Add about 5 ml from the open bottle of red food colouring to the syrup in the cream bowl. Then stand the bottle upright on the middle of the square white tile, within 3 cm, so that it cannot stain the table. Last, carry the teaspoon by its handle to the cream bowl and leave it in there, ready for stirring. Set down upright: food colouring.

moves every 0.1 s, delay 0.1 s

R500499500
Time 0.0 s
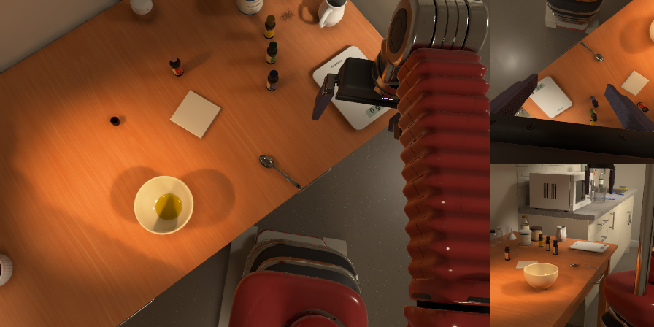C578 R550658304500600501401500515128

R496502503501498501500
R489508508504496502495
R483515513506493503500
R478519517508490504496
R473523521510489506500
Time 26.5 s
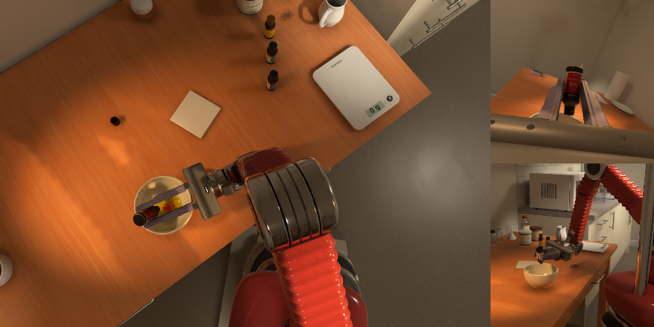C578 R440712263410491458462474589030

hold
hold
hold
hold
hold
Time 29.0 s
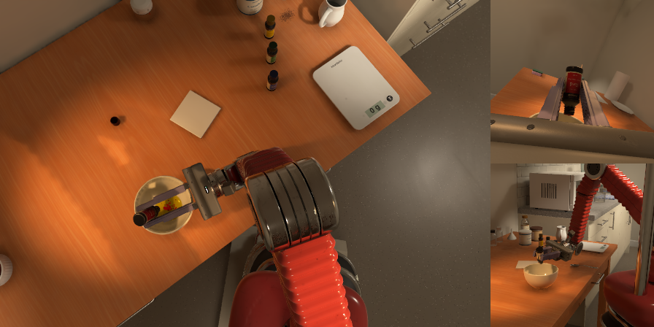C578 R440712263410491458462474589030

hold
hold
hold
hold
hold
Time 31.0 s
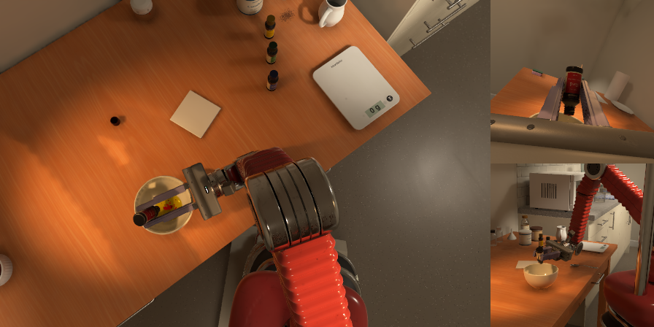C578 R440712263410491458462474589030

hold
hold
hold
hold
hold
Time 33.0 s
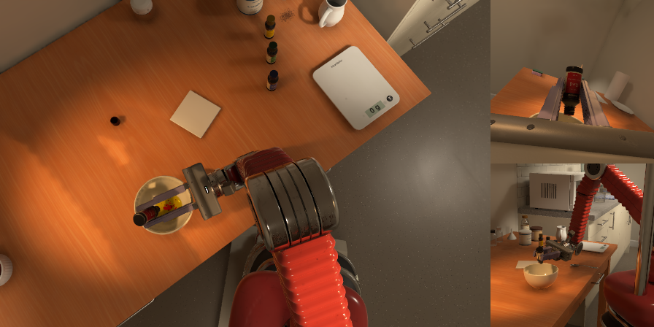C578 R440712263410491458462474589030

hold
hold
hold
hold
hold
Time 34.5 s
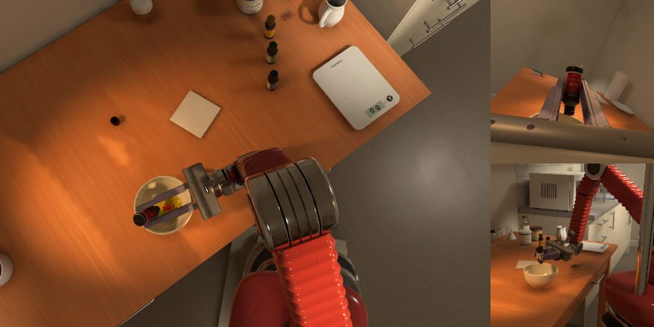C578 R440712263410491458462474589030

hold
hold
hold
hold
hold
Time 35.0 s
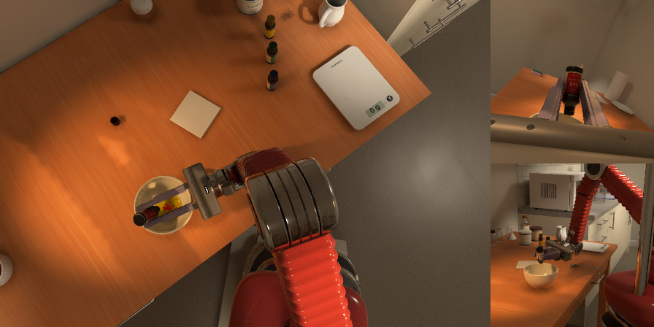C578 R440712263410491458462474589030

hold
hold
hold
hold
hold
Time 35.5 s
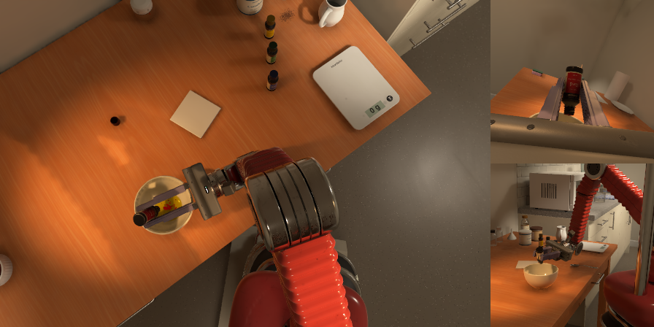C578 R440712263410491458462474589030

hold
hold
hold
hold
hold
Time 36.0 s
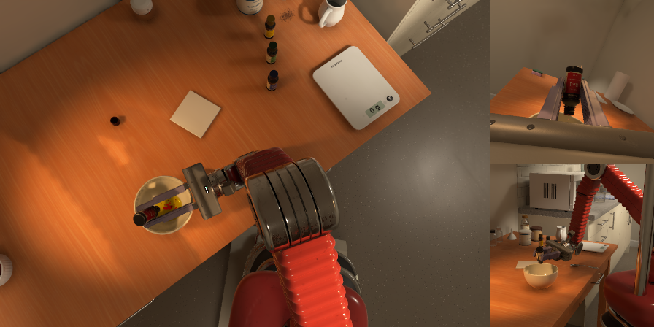C578 R440712263410491458462474589030

hold
hold
hold
hold
hold
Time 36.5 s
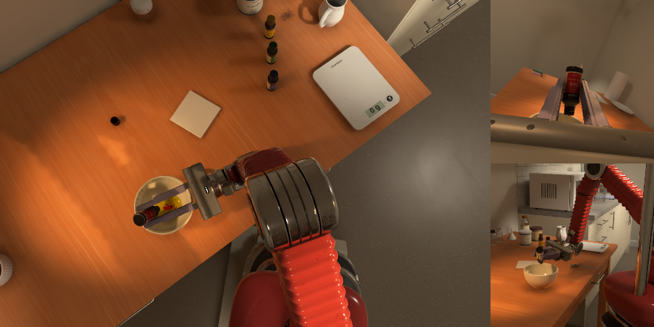C578 R440712263410491458462474589030

hold
hold
hold
hold
hold
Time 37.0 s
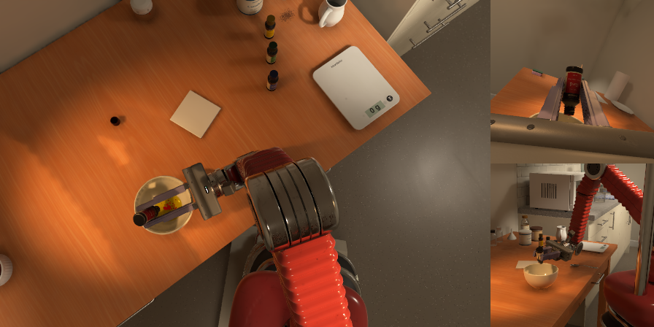C578 R440712263410491458462474589030

hold
hold
hold
hold
hold
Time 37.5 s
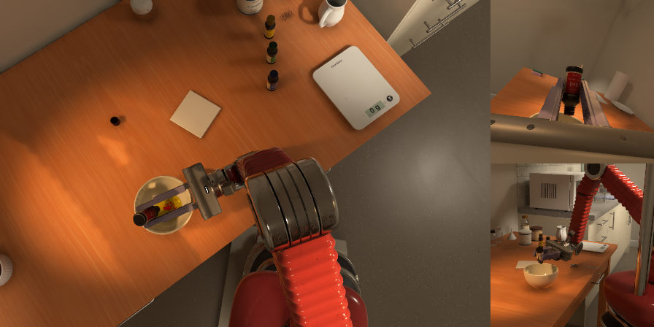C578 R440712263410491458462474589030

hold
hold
hold
hold
hold
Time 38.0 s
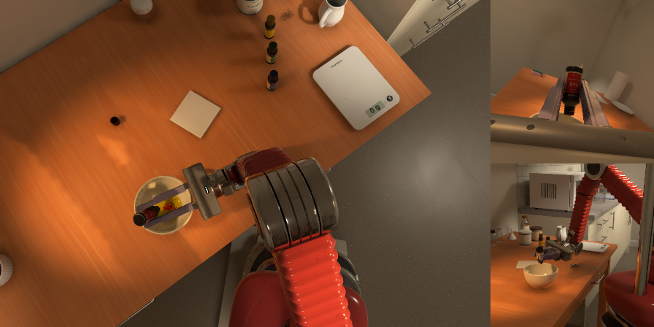C578 R440712263410491458462474589030

hold
hold
hold
hold
hold
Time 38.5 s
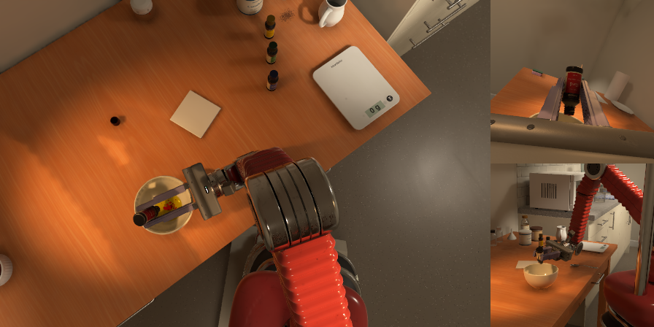C578 R440712263410491458462474589030

hold
hold
hold
hold
hold
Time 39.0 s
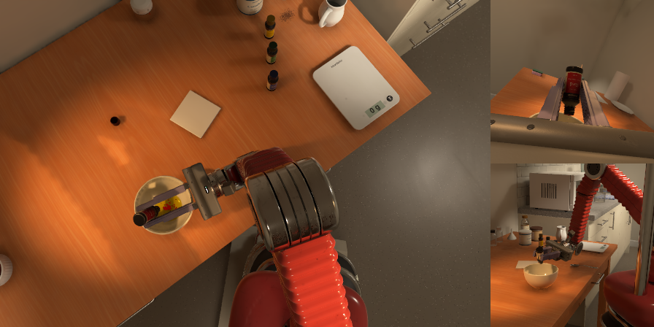C578 R440712263410491458462474589030

hold
hold
hold
hold
hold
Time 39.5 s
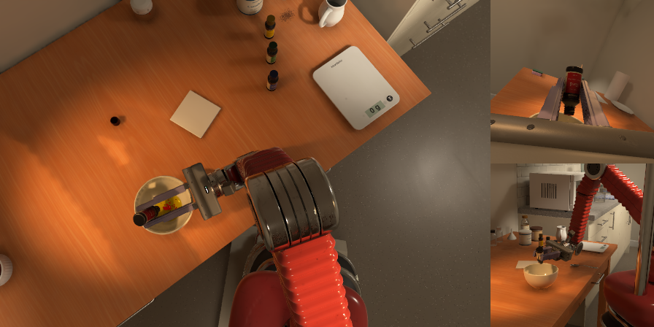C578 R440712263410491458462474589030

hold
hold
hold
hold
hold
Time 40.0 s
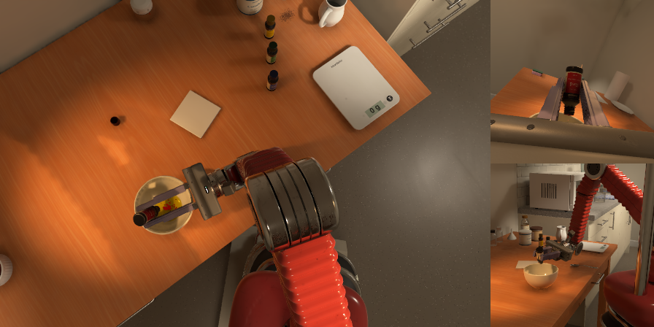C578 R440712263410491458462474589030

hold
hold
hold
hold
hold
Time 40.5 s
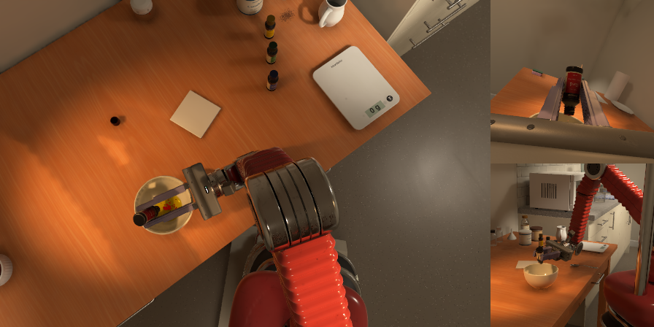C578 R440712263410491458462474589030

hold
hold
hold
hold
hold
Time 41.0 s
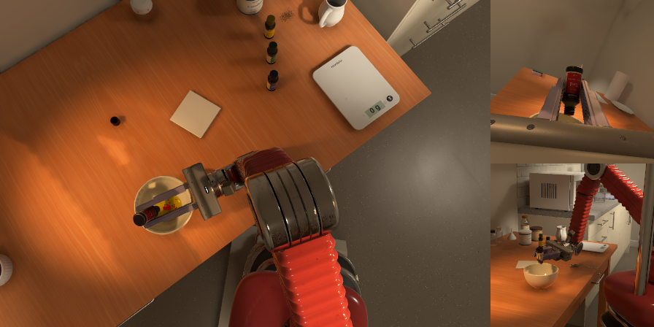C578 R440712263410491458462474589030

hold
hold
hold
hold
hold
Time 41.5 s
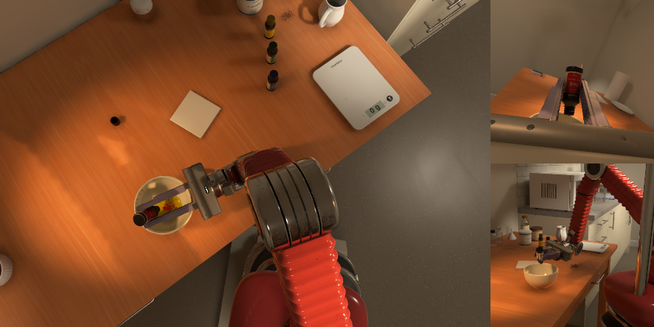C578 R440712263410491458462474589030

hold
hold
hold
hold
hold
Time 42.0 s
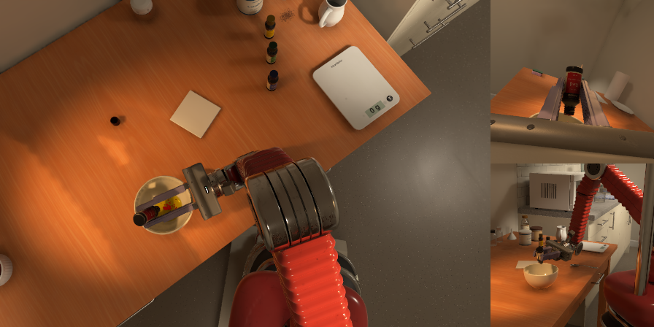C578 R440712263410491458462474589030

hold
hold
hold
hold
hold
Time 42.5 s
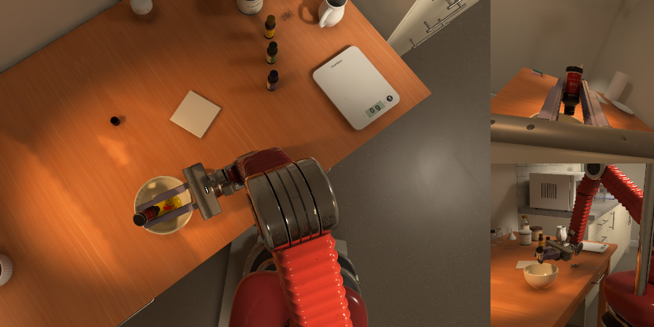C578 R440712263410491458462474589030

hold
hold
hold
hold
hold
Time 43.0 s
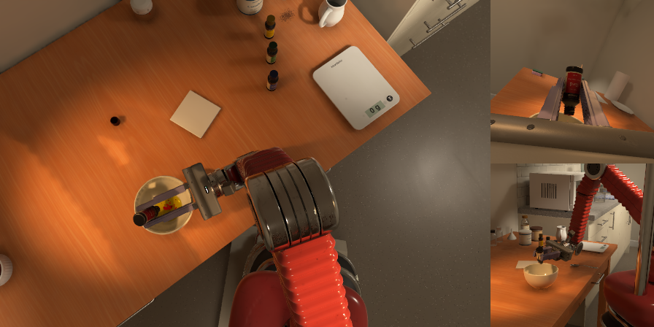C578 R440712263410491458462474589030

hold
hold
hold
hold
hold
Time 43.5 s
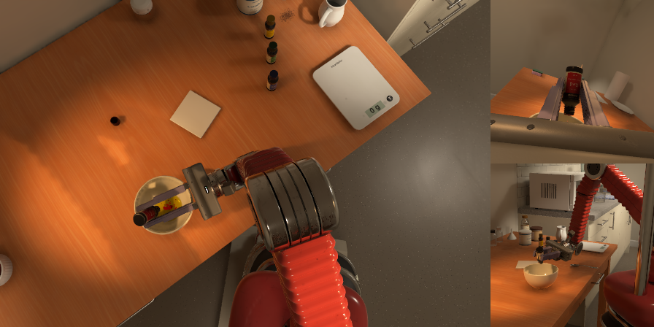C578 R440712263410491458462474589030

hold
hold
hold
hold
hold
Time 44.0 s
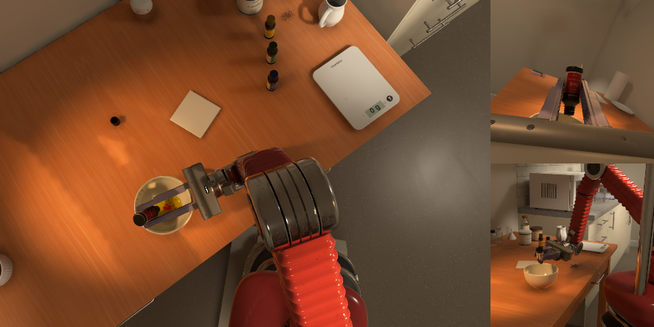C578 R440712263410491458462474589030

hold
hold
hold
hold
hold
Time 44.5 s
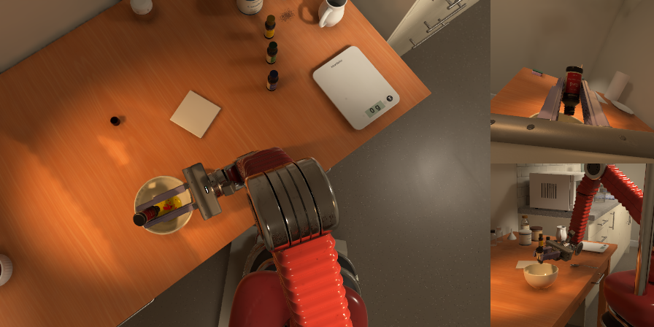C578 R440712263410491458462474589030

hold
hold
hold
hold
hold
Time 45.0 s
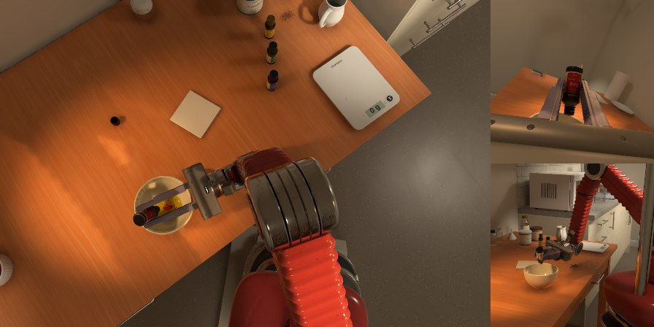C578 R440712263410491458462474589030

hold
hold
hold
hold
hold
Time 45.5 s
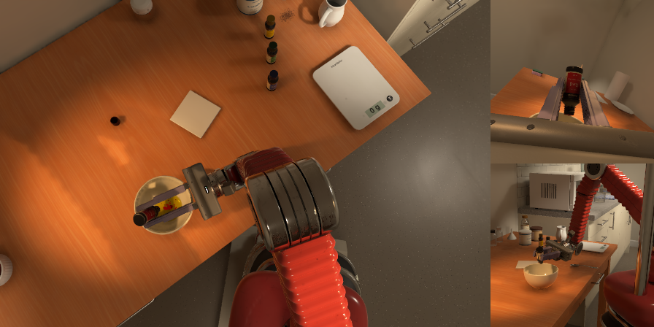C578 R440712263410491458462474589030

hold
hold
hold
hold
hold
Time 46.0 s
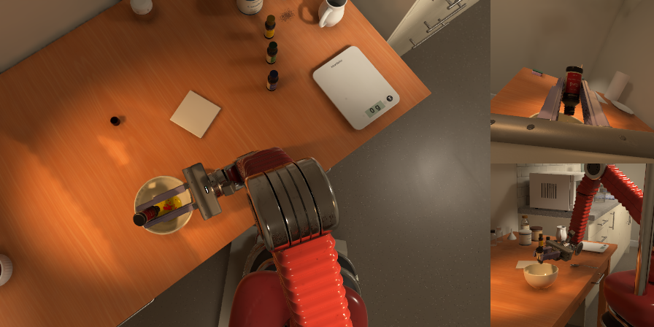C578 R440712263410491458462474589030

hold
hold
hold
hold
hold
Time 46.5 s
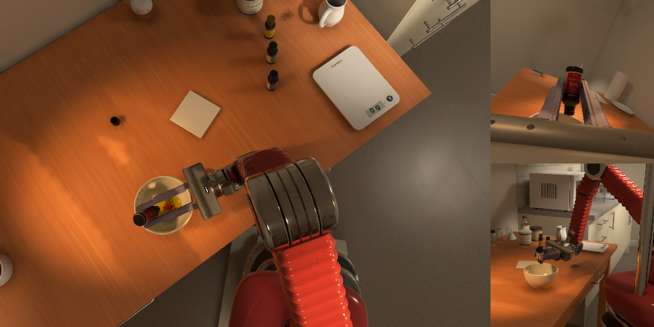C578 R440712263410491458462474589030

hold
hold
hold
hold
hold
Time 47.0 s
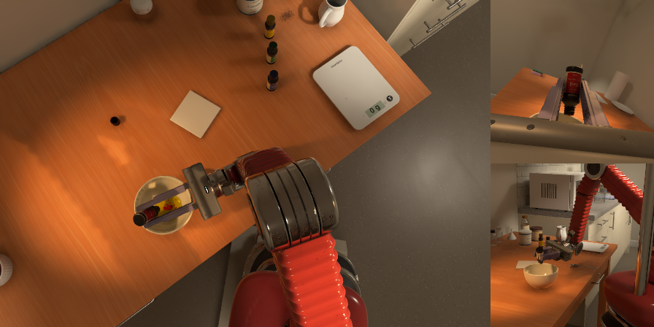C578 R440712263410491458462474589030

hold
hold
hold
hold
hold
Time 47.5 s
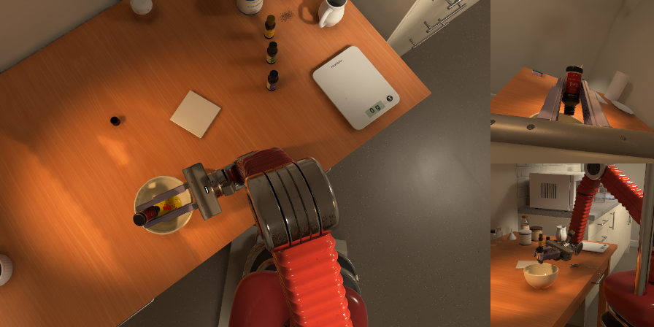C578 R440712263410491458462474589030

hold
hold
hold
hold
hold
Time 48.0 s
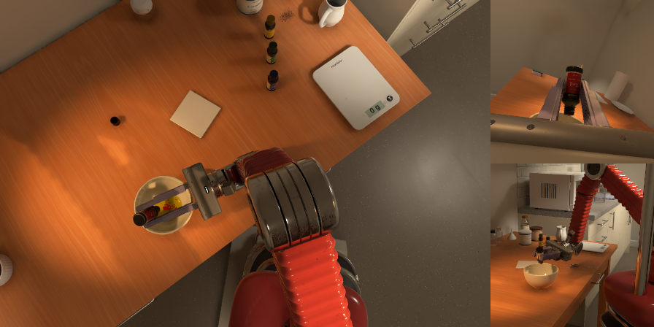C578 R440712263410491458462474589030

hold
hold
hold
hold
hold
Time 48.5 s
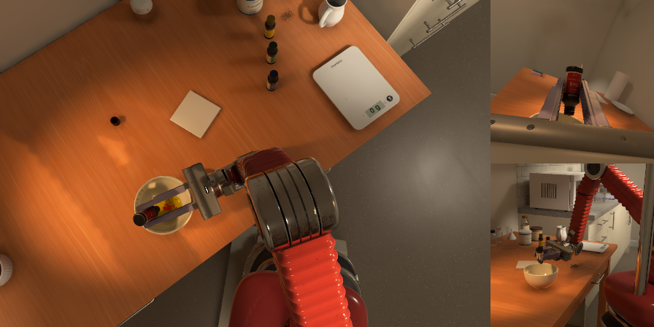C578 R440712263410491458462474589030

hold
hold
hold
hold
hold
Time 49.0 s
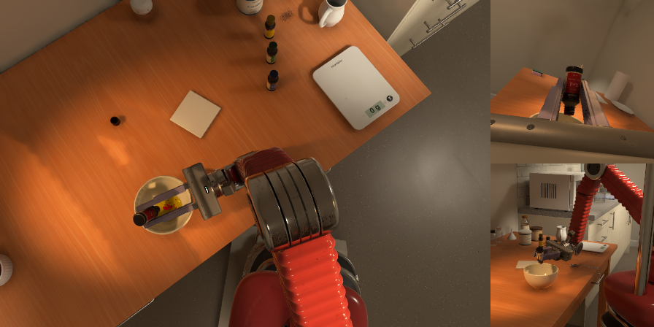C578 R440712263410491458462474589030

hold
hold
hold
hold
hold
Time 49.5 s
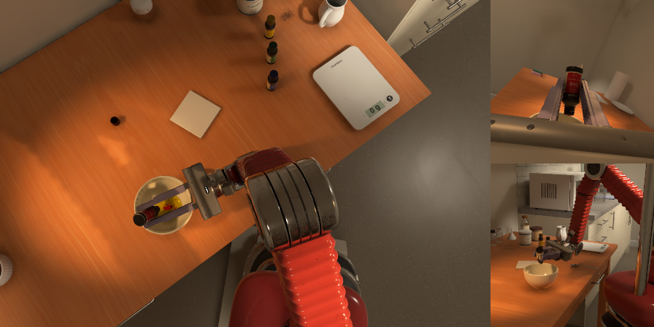C578 R440712263410491458462474589030

hold
hold
hold
hold
hold
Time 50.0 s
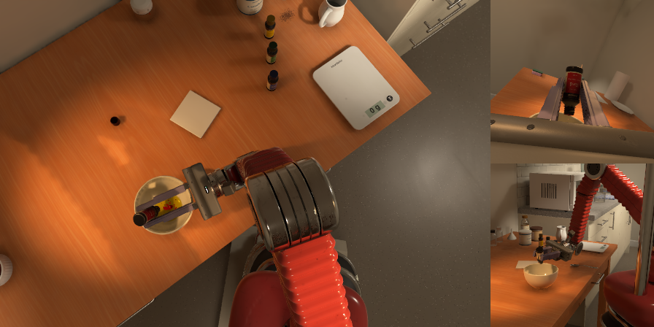C578 R440712263410491458462474589030

hold
hold
hold
hold
hold
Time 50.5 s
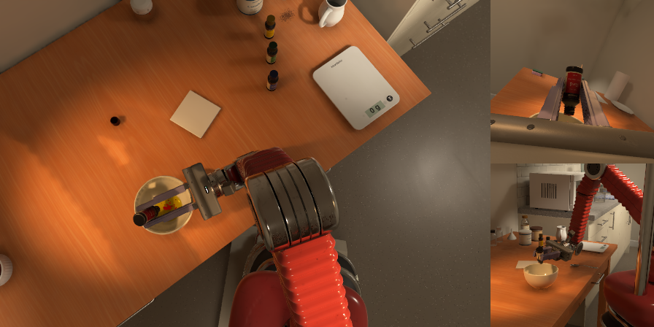C578 R440712263410491458462474589030

hold
hold
hold
hold
hold
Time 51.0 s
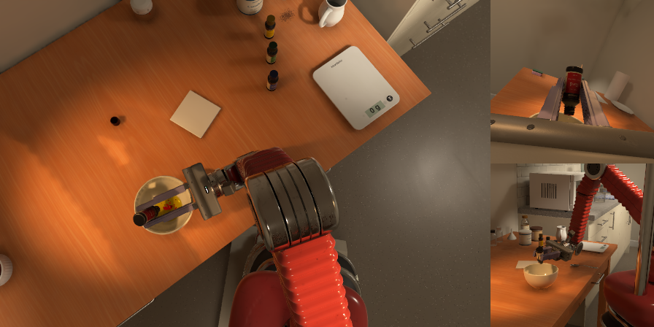C578 R440712263410491458462474589030

hold
hold
hold
hold
hold
